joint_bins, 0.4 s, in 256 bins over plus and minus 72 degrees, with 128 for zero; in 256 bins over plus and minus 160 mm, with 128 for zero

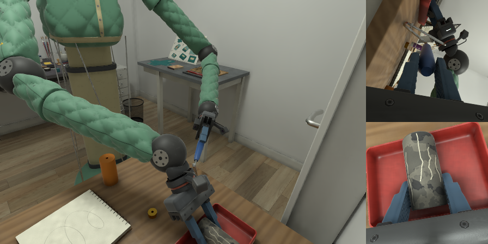R joints 50 2 -61 50 -156 44 30, 1030 113 28, 62 22 -75, 34 -94 0, 43. L joints 14 48 -44 96 16 9 -51, 768 252 76, 77 -62 -12, 22 7 97, 23. Torso joints 872. Base. Camera 1246 -83 472, -77 42 -48, 46 89 3

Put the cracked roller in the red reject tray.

129 128 125 127 130 127 129 144 128 128 128 128 128 128 128 32 127 128 128 128
